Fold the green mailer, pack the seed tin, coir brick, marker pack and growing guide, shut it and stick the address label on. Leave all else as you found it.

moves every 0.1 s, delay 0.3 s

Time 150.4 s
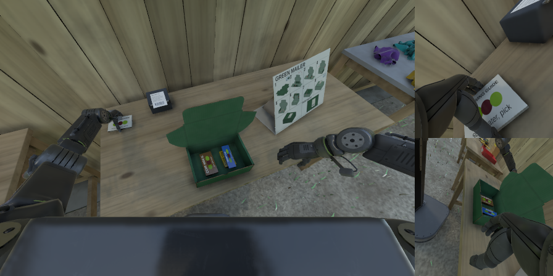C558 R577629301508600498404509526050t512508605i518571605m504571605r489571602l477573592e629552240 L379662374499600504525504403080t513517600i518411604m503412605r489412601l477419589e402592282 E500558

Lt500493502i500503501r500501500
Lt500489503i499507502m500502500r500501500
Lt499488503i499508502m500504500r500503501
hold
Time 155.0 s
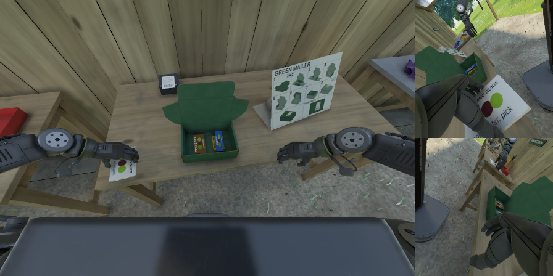C558 R577629301508600498404509526050t512508605i518571605m504571605r489571602l477573592e629552241 L422629301500600500403500474080t513512602i518417605m503416605r489416603l477421590e370548241 E500558

B490486512
hold
hold
hold
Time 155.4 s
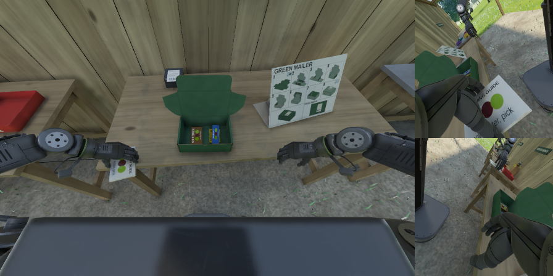C558 R576629301508600498404508526050t512508605i518571605m504571605r489571602l477573592e627552241 L421629301500600500403500474080t512514602i518418605m503417605r490417602l477421590e368548243 E500558

hold
hold
hold
hold
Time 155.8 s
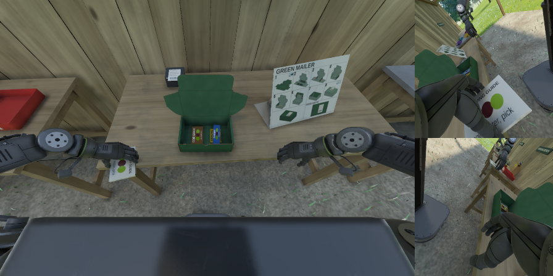C558 R577629301509600498404509526050t512508605i518571605m504571605r489571602l477573592e630552240 L422629301500600500403500474080t512514602i518418605m503417605r490417602l477421590e371548240 E500558

hold
hold
L519500514500502500500
L539499529500505500500
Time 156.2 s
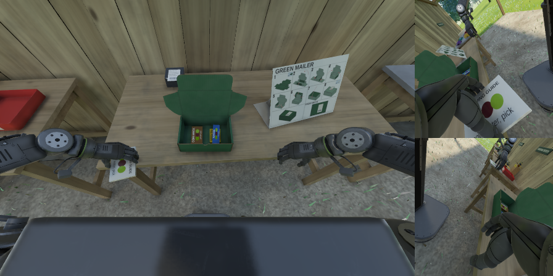C558 R577629301508600498404509526050t512508605i518571605m504571605r489571602l477573592e629552240 L422629301500600500403500474080t512514602i518418605m503417605r490417602l477421590e370548241 E500558

L556499542500506500500
L560499548501506500500e528589545
L562499549501506500500t500492502m500503500r500502500
L562499549501507500500
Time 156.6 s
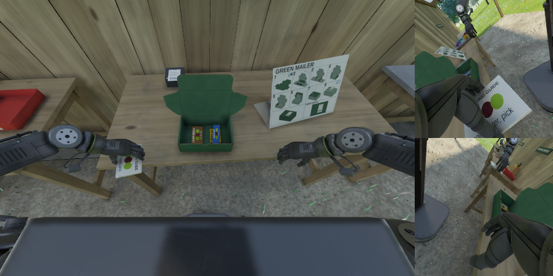C558 R577629301508600498404509526050t512508605i518571605m504571605r489571602l477573592e629552241 L429629306501600499403500478080t512514602i518418605m503417605r490417602l477421590e371556243 E500558

L563498547501507500500
L564498547501507500500e550530564
L564499547501507500500e551516564
L563499547501507500500e551501564
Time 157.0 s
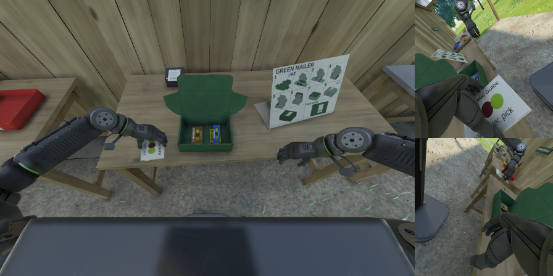C558 R577629301509600498404509526050t512508605i518571605m504571605r489571602l477573592e629552240 L448630322500600499401500484080t513514602i518417605m504417605r490417602l477421590e381582258 E500558

L562499547501507500500e555497560
L560502546501507500500e557492555
L551518539501506500500e553495543
L539537530501505500500e548502528
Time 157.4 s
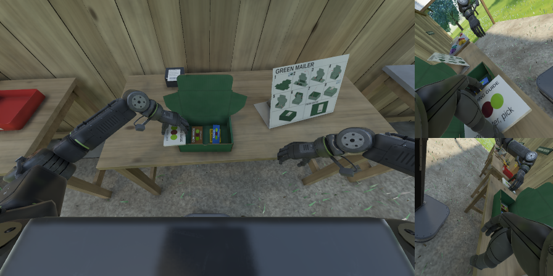C558 R577629301508600498404509526050t512508605i518571605m504571605r489571602l477573592e629552240 L469629337500600499400500492080t513514602i518417605m504417605r490417602l477421590e397590278 E500558

L522556517
L510567508
L501564501
L498552498
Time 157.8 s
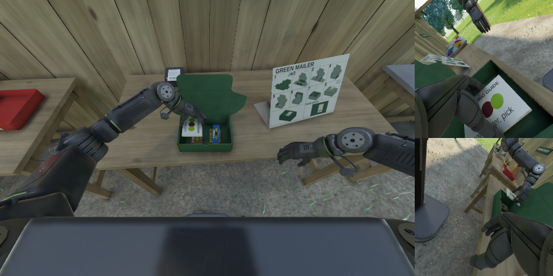C558 R577629301508600498404509526050t512508605i518571605m504571605r489571602l477573592e629552240 L484633349499600499400499499080t513514602i518417605m504417605r490417602l477421590e414588294 E500558

L497533498
hold
hold
hold
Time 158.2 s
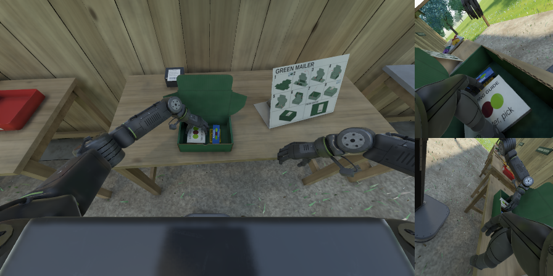C558 R577629301508600498404509526050t512508605i518571605m504571605r489571602l477573592e629552240 L487655351500600499400500500080t513514602i518417605m504417605r490417602l477421590e424595294 E500558

hold
L499499499t500496501i499504501m500502500r500501500
L499494499t500501500i500501500m500501500r500501500
L499473499t500501499i500499500m500499500r500499500l500499500
L499448499t500501499i500499500m500498500r500498500l500498499
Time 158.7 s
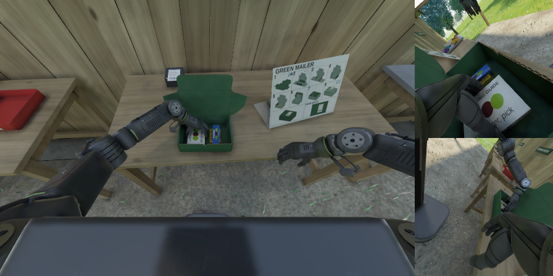C558 R577629301508600498404509526050t512508605i518571605m504571605r489571602l477573592e629552240 L486657351500600500400500500080t513514602i518417605m504417605r490417602l477421590e425596293 E500558

L496429497t500501499i500497500m500496500r500496500l500497499
L490425492500499500500t500507496i500488496m500488497r500488497l500493496
L473442479500497501500t498507495i500487494m500488495r500487495l499487493
L456463465500495501500t500504498l499486491
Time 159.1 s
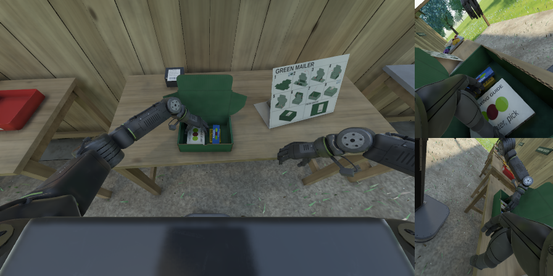C558 R577629301508600498404509526050t512508605i518571605m504571605r489571602l477573592e629552240 L486651351500600500400500500080t513515601i518416605m504416605r490416602l477420590e422594293 E500558

L442483454499494502500t500499500i500496497
L435493449499493502500t502498501
L433498447499493503500
L433500447499493503500
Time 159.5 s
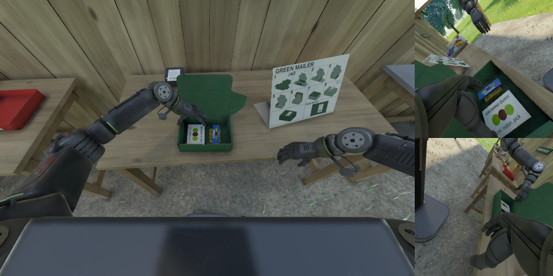C558 R577629300508600498404509526050t512508605i518571605m504571605r489571602l477573592e628552240 L480631346499600501400499497080t512521597i518404600m503404601r490403598l477410584e409588291 E500558

L434500447499493503500t499500500
L434500447498493502500
L433500447498493502500
L433500447498492503500
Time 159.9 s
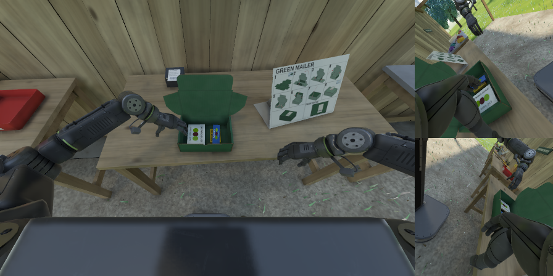C558 R577629301508600498404509526050t512508605i518571605m504571605r489571602l477573592e629552240 L463629333497600501401497490080t514519598i518403599m503403600r490402597l477406581e390584274 E500558

L433500447499492503500
L437500450499493503500
L454500464499495502500
L474499480
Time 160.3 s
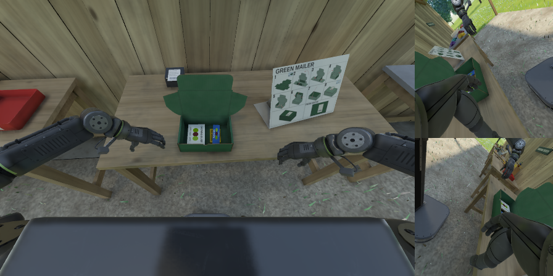C558 R577629301508600498404509526050t512508605i518571605m504571605r489571602l477573592e629552240 L439629314494600499402494481080t513519598i518403599m503403600r490402597l477405581e375570254 E500558

hold
hold
hold
hold
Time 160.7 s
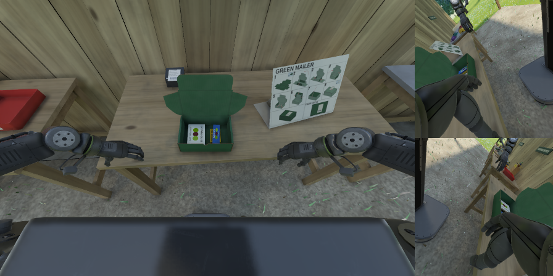C558 R577629301508600498404509526050t512508605i518571605m504571605r489571602l477573592e629552241 L422629302492600498404492475080t513519598i518403599m503403600r490402597l477405581e370551241 E500558

hold
hold
L500500498
hold
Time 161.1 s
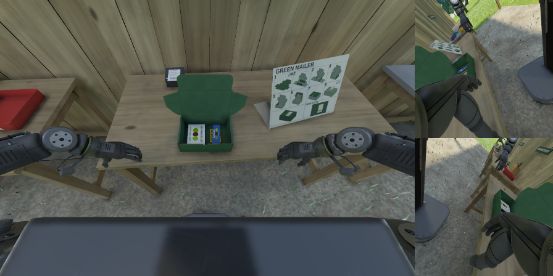C558 R577629301508600498404509526050t512508605i518571605m504571605r489571602l477573592e629552240 L422629301492600498404492474080t513519598i518403599m503403600r490402597l477405581e370551240 E500558

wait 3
Lt500499501i500501501m500500501r500502501
Lt500497503i501504503m501502502r499516503l500504503
Lt500494504i501506504m501505503r500549494l502533508
Lt500493504i502507504m502507504r502560469l505557493
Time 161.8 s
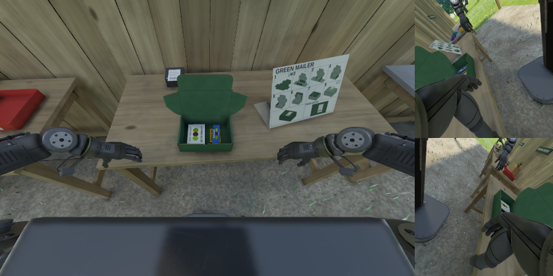C558 R577629301508600498404509526050t512508605i518571605m504571605r489571602l477573592e629552240 L422629301492600498404491474080t513519598i518403599m503403600r490402597l477405581e370551240 E500558

Lm501506503r503544459l505554469
Lr502518465l503530463
Ll501506476
Ll501500490
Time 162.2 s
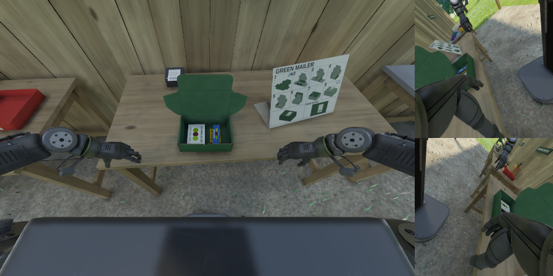C558 R577629301508600498404509526050t512508605i518571605m504571605r489571602l477573592e629552240 L422629301492600498404491474080t513513602i520409603m505408604r490458582l480451585e370551240 E500558

Lt500499500r500500498l500499497
hold
Lr500500499l500500499
hold
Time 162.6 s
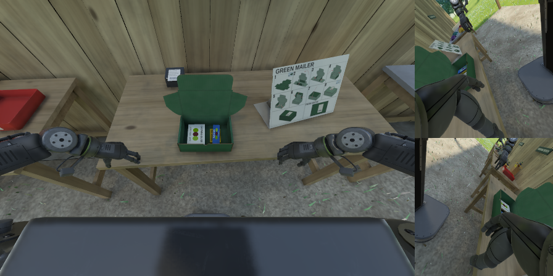C558 R577629301508600498404509526050t512508605i518571605m504571605r489571602l477573592e629552240 L422629301492600498404491474080t513511603i520411604m505410605r492466557l482467552e370551240 E500558

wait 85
R484487512503508505500t500501500i500499500m500499500r500499500l500499500 L519501506499489493500t500497501i500503501m500502500
R468474525507517510500t500505500i500495500m500495500r500495500l500495500 L537502513499478486500t500488501i500510501m500507500
R454463536510524514500 L553503518498469480500t500483501i500515501m500512500
R449460539511526516500i500495500m500495500r500495500l500495500 L558503520498466478500t500485501i500513500m500512500
R448458539511526517500t500504500i500495500m500496500r500496500l500496500 L560503520498465477500t500487500i500511500m500512500
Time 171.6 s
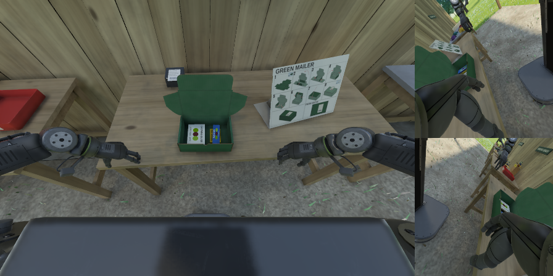C558 R577629301508600498404509526050t512508605i518571605m504571605r489571602l477573592e629552240 L422629301492600498404492474080t513510603i520411604m505410605r492466555l482467550e370551241 E500558

R447458539511526517500t501500500i500499500m499500500 L562503519499465477500t500487500i500512500m500512500
R447458539511526517500t501505500i500497500m500499500 L563503518499466476500i500512500m500512500
R446458539511527517500t500501500i500499500m500499500 L565503518499466476500t500497500i500505500m500511500
R446458539512527518500t500503500i500498500 L564502518499466475500t500498500i500504500m500505500
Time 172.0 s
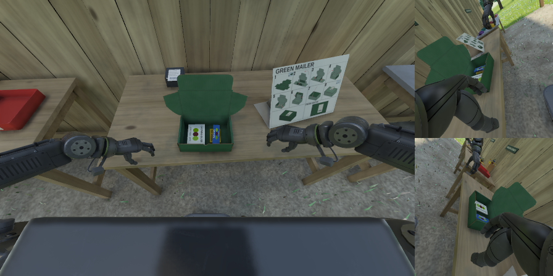C558 R561617314493599509415490552039t512513605i518565605m504565605r489565602l477567592e629554244 L441631307516599497420511441054t513492605i520427605m505424605r492466555l482467550e371560244 E500558

R446457540513527518500t500501500 L562502519499464476500t500502500i500501500m501500500e549599481
R446457540513527518500 L560502520499463476500t500496499i499504499m500501499r500500499l501500499e568604471
R446457540513528518500 L557505521499463477500t500499500i500501500m500502500r500499500l501500500e586599467
R446457540512528518500i500501500 L546515530499470481500t500498500i500502500m500501500e586580478
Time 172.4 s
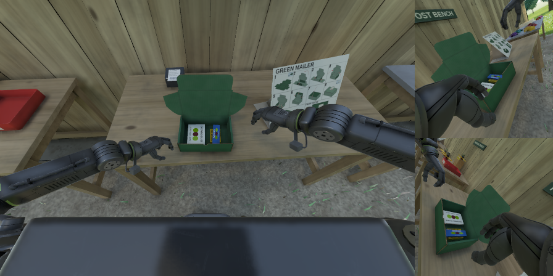C558 R543604327481595523437470571035t513516605i518563605m503563605r489563602l477565592e626562255 L462632314540592504451525416034t513484604i520437605m505437605r492466555l482467550e377580247 E500558

R447459541512528517500 L533524536499478487500t500494500i500503500m500503500r500500499l500500499e574555492
R450463546511526516500 L519522531500487493500t500499500i500501500m500500501r500501500l499500500e548531502
R456470552510522513500 L509514518i500499500m500501500l499500500e526515504
R468483561507515509500e445510539 Lr500500501l500500501e510506502
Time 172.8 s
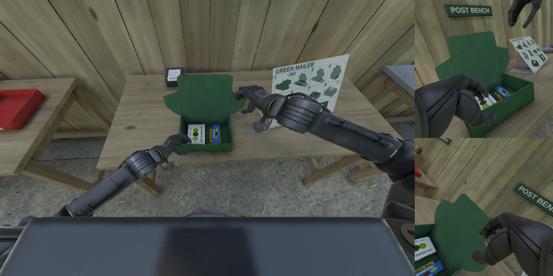C558 R526591341474587542467451581034t513516605i518562605m503563605r489563602l477565592e613578273 L481633322557579522493531405031t513483604i520440605m505438605r492466555l482467550e399611238 E500558

R482494564e461500528 Li500498500l501500500
R493500549e478497516 L501500498500500500500t500501500
R500501528e489498508
Re496499503 L501500499
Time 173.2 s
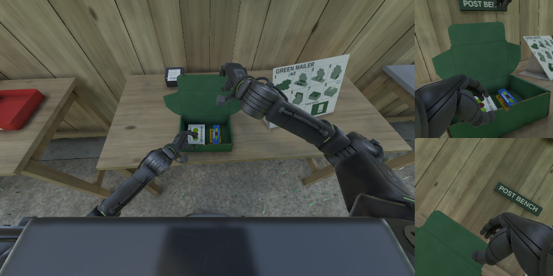C558 R512580358473578557496440580034t513516605i518563605m503563605r489563602l477565592e592587290 L486639329559576528506531405028t513481604i520440605m505439605r492467555l481467550e412618238 E500558

R501500502
hold
hold
hold
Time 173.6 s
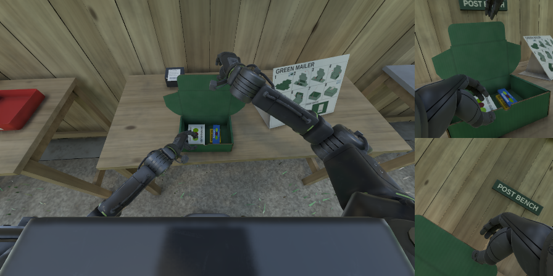C558 R510581370474577559499439579034t513516605i518563605m503563605r489563602l477565592e586586294 L486639329559576528506531405030t513482604i520439605m505439605r492466556l482467550e412619238 E500558

hold
L500499500
hold
L500499500
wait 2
R500508499t500505500i500495500m500495500r500495500l500495500 L500508499t500496500i500505500m500504500
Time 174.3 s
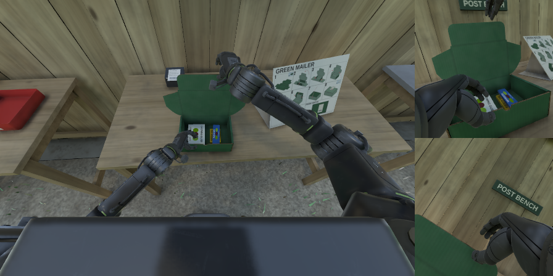C558 R510581371474576559499439579034t513516605i518563605m503563605r489563602l477565592e586586294 L486639330559576528506531405030t513482604i520439605m505439605r492466556l482467550e411618239 E500558

R500516500 L500517500
R500524500t500505500i500495500m500495500r500495500 L500524500t500496500m500504500
R500525501499501500500t500505500i500494500m500495500r500495500l500495500 L499525500t500496500i500505500m500504500
R499519500t500505500i500495500m500495500r500495500 L499518499i500505500m500504500
Ri500494500m500495500r500495500l500495500 Lt500497500i500505500m500504500
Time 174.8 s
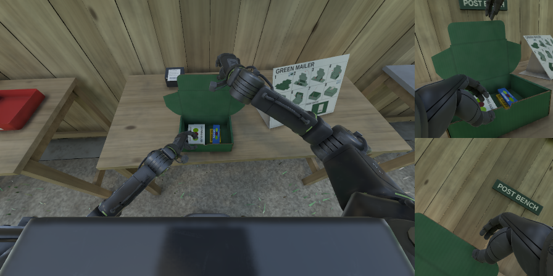C558 R510583371474576559499439579028t513520605i518559605m503560605r489560602l477562592e586587294 L486641330559576528506531405024t513479604i520443605m505442605r492466556l482467550e412619238 E500558

R500504499500500500500t499505500i500494500m500495500r500495500l500495500 Lt500497500i500505500m500505500
Rt499505500i500494500m500495500r500495500l500495500 L500507499t500496500i500505500m500505500
Rt500505500i500494500m500495500r500495500l500495500 Lt500496500i500505500m500505500
R499499500t500505500i500494500m500495500r500495500l500495500 Lt500496500i500505500m500505500
